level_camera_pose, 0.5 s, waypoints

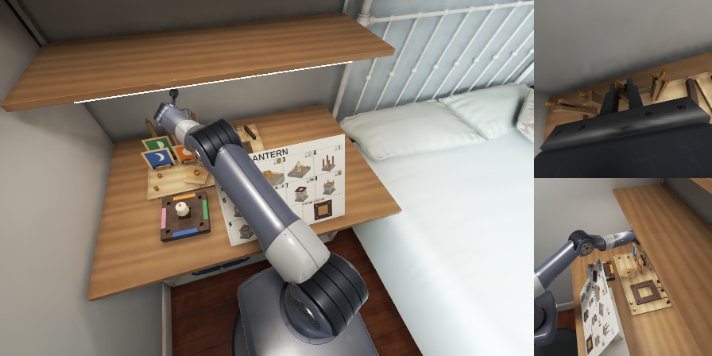R -367 591 757, -22 62 75, 96 1 28, 17. Base. Camera 735, 0 80 60, 100 0 0
R408648439478562575596501528017 B500500500

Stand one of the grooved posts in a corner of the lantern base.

R406639437469564570592502539000
